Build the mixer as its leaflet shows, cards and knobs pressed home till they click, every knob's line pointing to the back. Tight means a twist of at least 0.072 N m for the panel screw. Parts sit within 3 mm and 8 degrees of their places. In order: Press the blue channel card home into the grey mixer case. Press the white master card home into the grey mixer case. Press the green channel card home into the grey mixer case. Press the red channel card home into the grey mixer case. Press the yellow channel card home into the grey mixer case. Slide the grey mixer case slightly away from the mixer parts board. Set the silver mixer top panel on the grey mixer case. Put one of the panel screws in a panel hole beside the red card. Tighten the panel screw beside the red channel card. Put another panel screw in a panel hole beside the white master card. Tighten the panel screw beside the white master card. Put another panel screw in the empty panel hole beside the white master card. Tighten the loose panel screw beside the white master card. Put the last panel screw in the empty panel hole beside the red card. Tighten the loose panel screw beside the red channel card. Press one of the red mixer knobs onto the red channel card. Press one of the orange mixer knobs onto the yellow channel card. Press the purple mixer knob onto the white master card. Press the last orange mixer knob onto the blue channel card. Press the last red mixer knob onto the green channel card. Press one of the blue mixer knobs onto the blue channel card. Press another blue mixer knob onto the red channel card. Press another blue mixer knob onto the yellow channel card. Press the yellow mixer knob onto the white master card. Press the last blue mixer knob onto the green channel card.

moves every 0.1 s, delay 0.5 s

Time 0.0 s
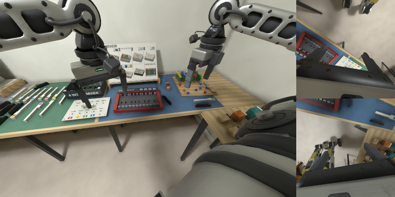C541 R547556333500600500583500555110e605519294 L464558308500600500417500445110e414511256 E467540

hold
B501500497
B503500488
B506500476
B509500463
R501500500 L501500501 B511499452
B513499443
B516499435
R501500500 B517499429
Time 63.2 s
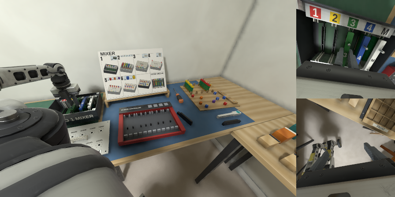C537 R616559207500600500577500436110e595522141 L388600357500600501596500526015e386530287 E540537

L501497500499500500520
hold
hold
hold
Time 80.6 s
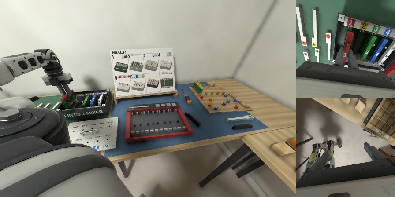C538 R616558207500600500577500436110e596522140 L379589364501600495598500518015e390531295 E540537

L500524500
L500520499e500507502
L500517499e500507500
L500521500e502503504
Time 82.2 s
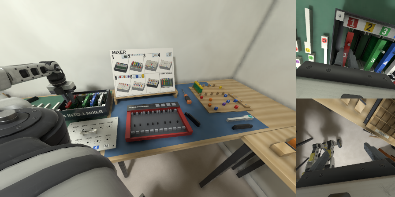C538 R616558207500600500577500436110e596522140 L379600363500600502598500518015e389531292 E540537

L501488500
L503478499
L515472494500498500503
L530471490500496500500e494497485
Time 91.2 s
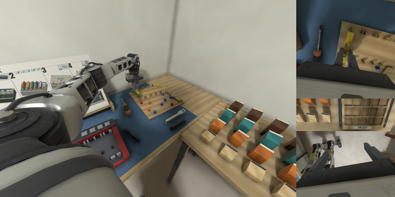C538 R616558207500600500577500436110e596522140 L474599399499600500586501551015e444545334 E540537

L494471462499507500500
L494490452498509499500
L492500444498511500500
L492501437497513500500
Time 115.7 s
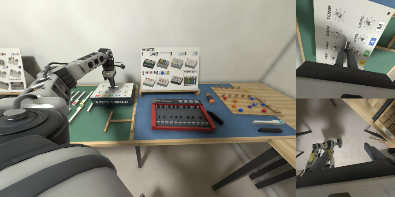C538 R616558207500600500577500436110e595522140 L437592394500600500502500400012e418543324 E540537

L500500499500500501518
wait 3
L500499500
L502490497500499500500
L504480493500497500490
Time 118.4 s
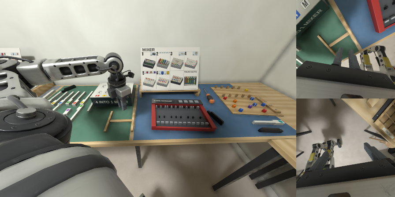C538 R616558207500600500577500436110e596522140 L466586335499600500571501429020e399533309 E540537

L501500501 B543498449
L502500501 B549497440
B554496433
R501500499 B559496428
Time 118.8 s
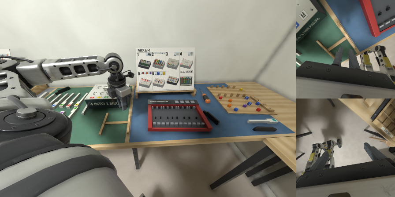C538 R616558207500600500577500436110e596522140 L466586335499600500571501429020e397533307 E540537

B563496424
B565496421
B565495419
R500501499 B565495420
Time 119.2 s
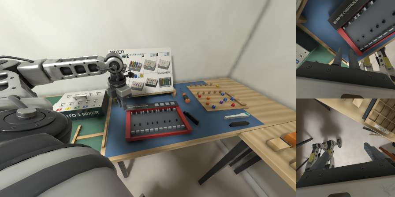C538 R616558206500600500577500436110e595522140 L466586335499600500571501429020e400533309 E540537

B564495422
B561496426
B556496431
B551497437
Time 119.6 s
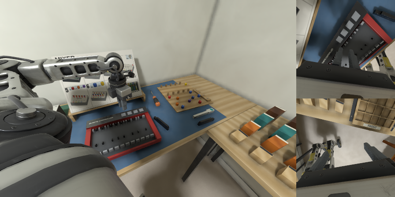C538 R616558206500600500577500436110e595521139 L466586335499600500571501429020e400533309 E540537

B544497445
R500500500 B537498454
B529499464
R499499500 B521500474
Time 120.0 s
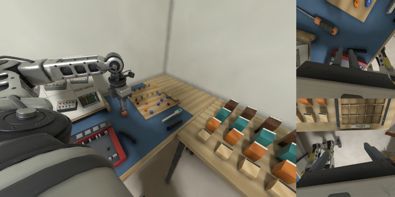C538 R616558206500600500577500436110e595521139 L466586335499600500571501429020e399533309 E540537

L498500499 B512500485
R499500500
R500500500
hold
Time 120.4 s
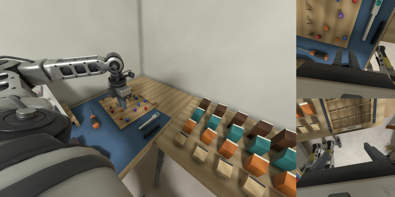C538 R616558206500600500577500436110e595521140 L466586335499600500571501429020e399533309 E540537

hold
hold
hold
L501500513
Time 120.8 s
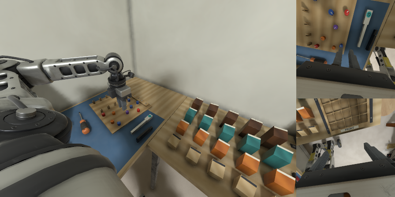C538 R616558207500600500577500436110e596522140 L466586335499600500571501429020e399533309 E540537

L503500528
L506500545
L507500557
L507500565
L507500567
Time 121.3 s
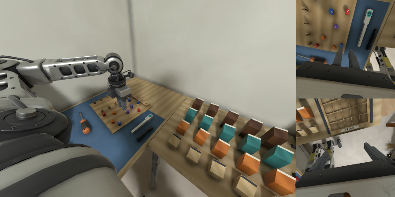C538 R616558207500600500577500436110e596522140 L466586335499600500571501429020e399533309 E540537

L508500567
L508500565
L507502560501500499500
L506507552
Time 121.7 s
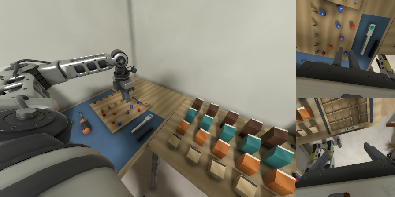C538 R616558207500600500577500436110e596522140 L468586356499600500571500429020e410541319 E540537

L504516535
L502526517
L500532507
L500533502
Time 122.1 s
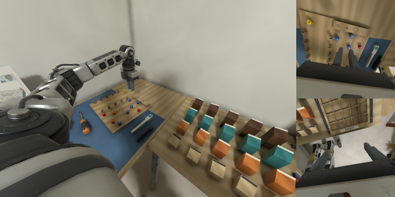C538 R616558207500600500577500436110e596522140 L471586381500600499571500429020e425546328 E540537

L500530501
L499525500
L499514500
L500505500
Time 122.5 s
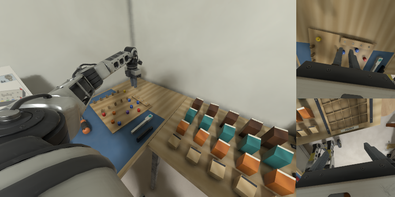C538 R616558207500600500577500436110e596522140 L473594396500600499571499429020e440548333 E540537

hold
hold
L500507500
L500513499
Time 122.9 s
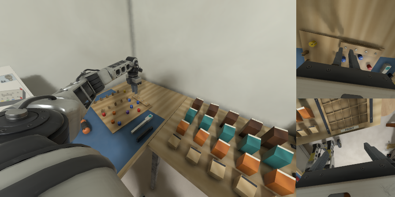C538 R616558207500600500577500436110e596522140 L472605396500600500571500429020e440551332 E540537

L500515499
L500511500
L500506500
hold
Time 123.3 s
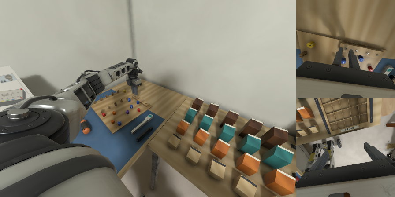C538 R616558207500600500577500436110e596522140 L473607396500600500571500429020e440552332 E540537

hold
L500502500500499500480
hold
hold
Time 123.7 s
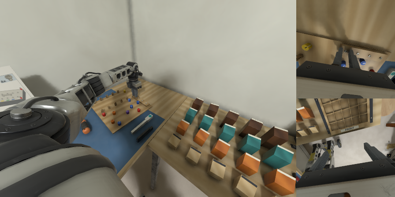C538 R616558207500600500577500436110e596522140 L472612396500600500571500429020e440554331 E540537

L500502500
hold
hold
L500491500500497501500
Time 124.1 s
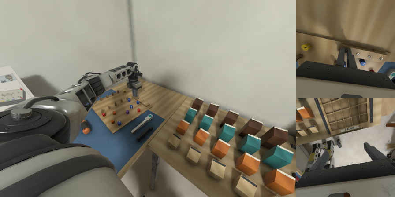C538 R616558207500600500577500436110e596522140 L472612396500600501571500430009e440554332 E540537

L500478500500491501500
L500460500500477500500
L499449498500462500500
L496446491500452500500
L493453480499448500500
L486471465499451499500
L481489453500456500500
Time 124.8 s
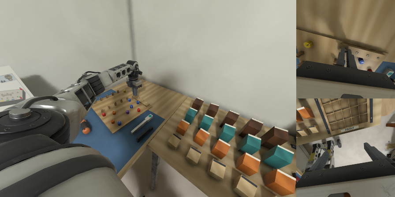C538 R616558207500600500577500436110e596522140 L473606396500600500578501437008e439551332 E540537

L478498444499458500500
L477500438499456500500
L476501435499454499500
L475501433499453499500
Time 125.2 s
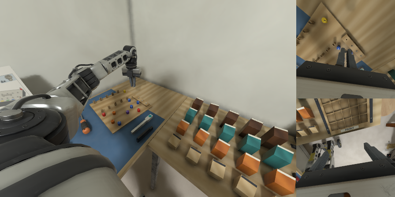C538 R616558207500600500577500436110e596522140 L471587392500600500600500493008e434546331 E540537

L475501433498453499500e459458451
L475501434498453499500e467460447
L476501436499454499500e474463444
L477501438499456500500e480467442
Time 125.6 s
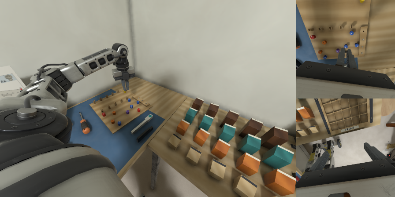C538 R616558207500600500577500436110e596522140 L461584366499600502579500561008e406539315 E540537

L481500448499464499500e487476448
L487500463499474499500
L493501480499485500500
L497501492499494500500
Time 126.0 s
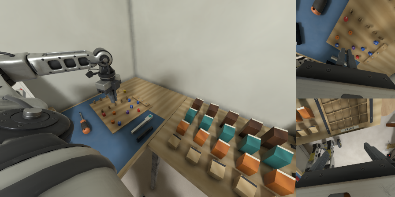C538 R616558207500600500577500436110e596522140 L452584342500600501530499595008e393525299 E540537

hold
hold
hold
B497500501
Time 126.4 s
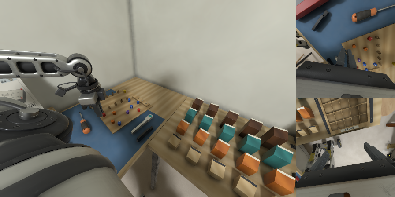C538 R616558207500600500577500436110e596522140 L443584319500600501475499597008e387514276 E540537

B491500504
B483500509
B475500513
B467499517
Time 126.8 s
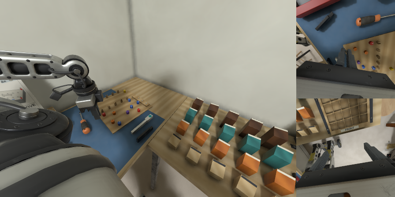C538 R616558207500600500577500436110e596522140 L443584318500600500473500596008e387513276 E540537

B459499521
B452499525
R499499500 B446499528
B441498530
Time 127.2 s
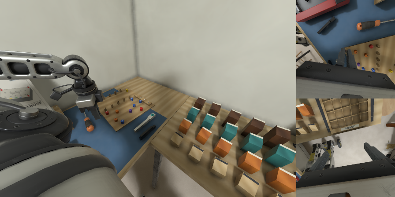C538 R616558207500600500577500436110e596522140 L443584318500600500473500596008e387513275 E540537

R500500500 B436498532
B433498534
R500500500 B430498536
L499500500 B429498537
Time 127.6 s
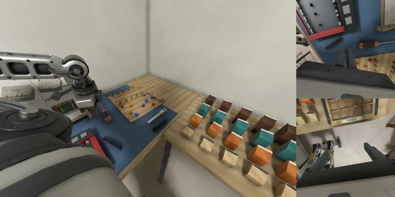C538 R616558207500600500577500436110e596522140 L443584318500600500473500596008e387513275 E540537

B428498537
B429497536
B431497535
B434498534
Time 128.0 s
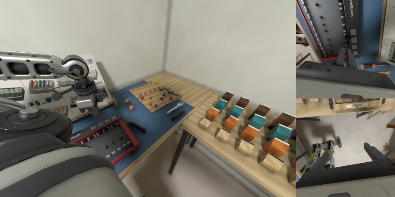C538 R616558207500600500577500436110e597523142 L443584318500600500473500596008e390513280 E540537

L501500500 B437498532
B441498530
B447499527
B453499524
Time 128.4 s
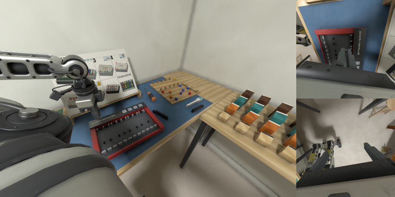C538 R616558207500600500577500436110e596523141 L443584318500600500473500596008e387513275 E540537

B460499521
B467499517
R501501499 L501500501 B475500513
B484500508
